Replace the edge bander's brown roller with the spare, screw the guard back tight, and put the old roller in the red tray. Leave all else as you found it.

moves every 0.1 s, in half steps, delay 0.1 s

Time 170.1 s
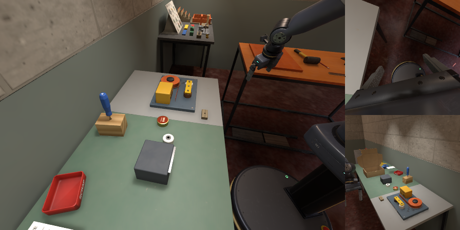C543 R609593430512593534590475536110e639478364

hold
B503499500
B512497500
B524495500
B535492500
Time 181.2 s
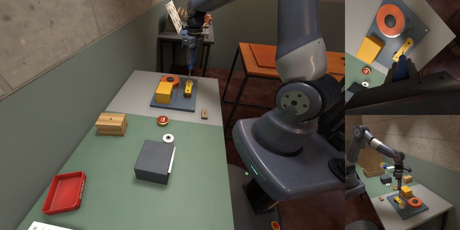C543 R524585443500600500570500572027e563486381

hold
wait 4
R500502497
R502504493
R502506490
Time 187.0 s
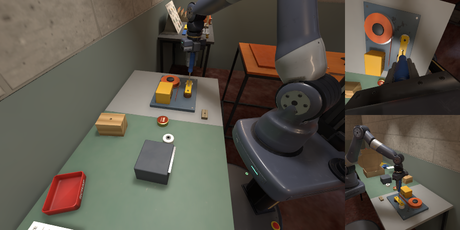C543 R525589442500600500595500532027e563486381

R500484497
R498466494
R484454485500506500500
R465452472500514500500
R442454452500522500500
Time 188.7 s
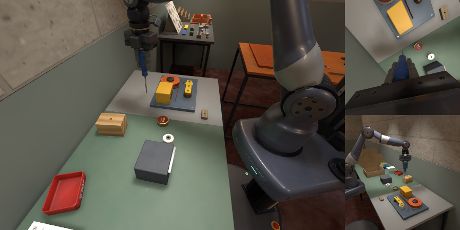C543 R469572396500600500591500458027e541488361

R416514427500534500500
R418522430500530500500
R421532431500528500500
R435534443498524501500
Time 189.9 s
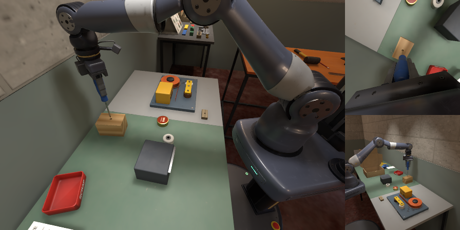C543 R436583368500600499564499423027e517510352

hold
hold
R504498502
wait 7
R500504500
R499508498500504500500
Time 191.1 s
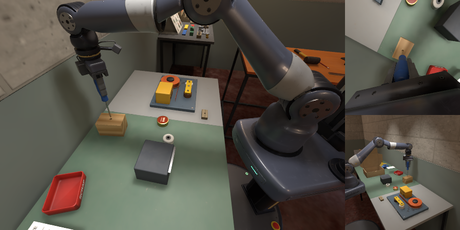C543 R437583368500600499564499423027e517509352

R500510497500510500500
R502508499501514502500
R503508500501518502500
R503506500500536500500
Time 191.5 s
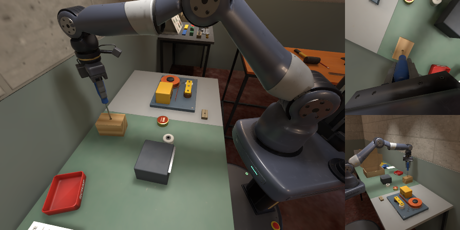C543 R436586368500600500559500419027e517510352

R503506500500558500500
R503504500500566500500
R503504500500568500500
R503504500500570500500
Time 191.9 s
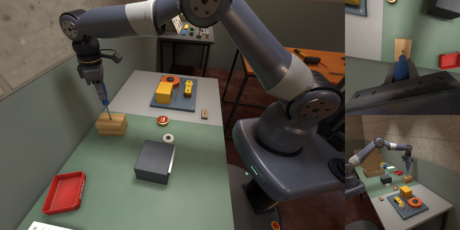C543 R436588368500600500525500403027e517510352

R503504500500566500500
R503502500500542500500
hold
hold
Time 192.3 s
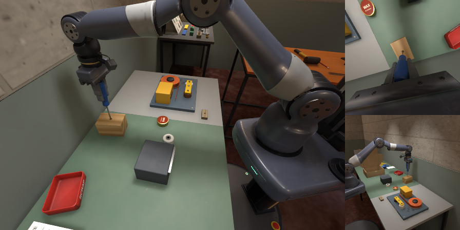C543 R436589368500600499481499402027e517510352

hold
R502518499
R502538499
R503546500
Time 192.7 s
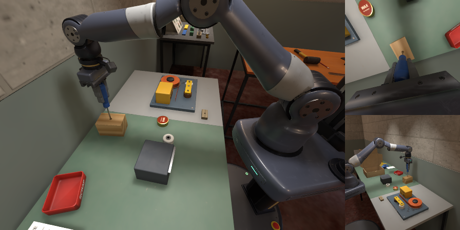C543 R436592368500600499480499402027e516511352

R503542500
R503528500
R503518500500500500519
R503508500
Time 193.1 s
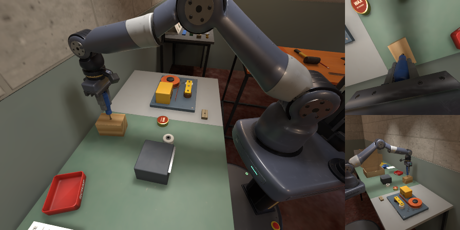C543 R436600368500600499480499402028e515514352

hold
hold
hold
hold
R500444500
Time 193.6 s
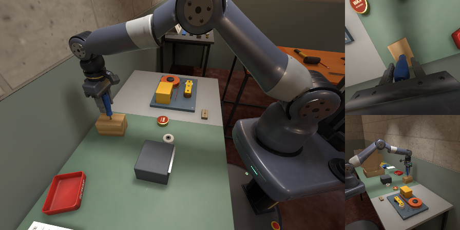C543 R436601368500600499480499402046e514514352

R501394502500502500500
R512382508500510500500
R525404520500524500497
R547454539500554500500
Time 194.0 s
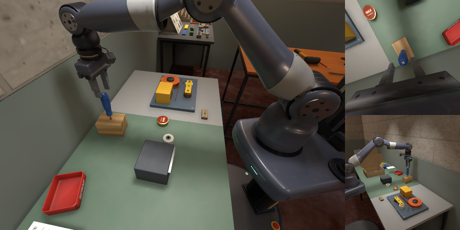C543 R438581369500600500474499403046e518508352

R568502554502582499497
R579528564502594499500
R582534567500598500500
R582534567500596500500
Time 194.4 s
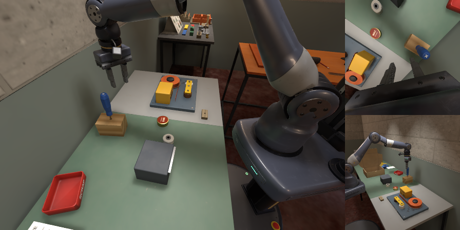C543 R452582382500600500423500436042e528498356

R582532567502596499495
R582532567502596499500
R582534567500598500500
R580534565500596500500
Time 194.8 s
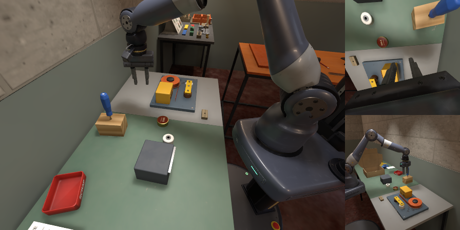C543 R470589396500600500400500503037e536492362

R582534567502598499496
R580534565502596499500
R580534565502596499500
R580534565500596500500
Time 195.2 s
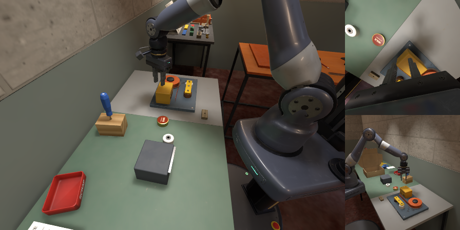C543 R488597411500600500429500570033e543490370

R582534567500598500496
R583534565500598497500
R580534565500596497497
R580536565502596499500
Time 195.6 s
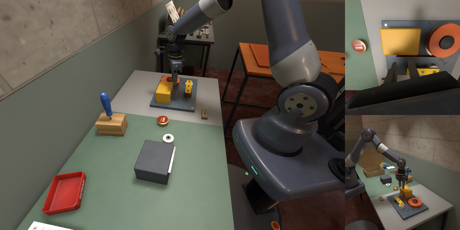C543 R506605426500600500494500600026e549491379

R579534564502594499500
R564526553502578499500
R547520539502560499500
R532514525502540499500
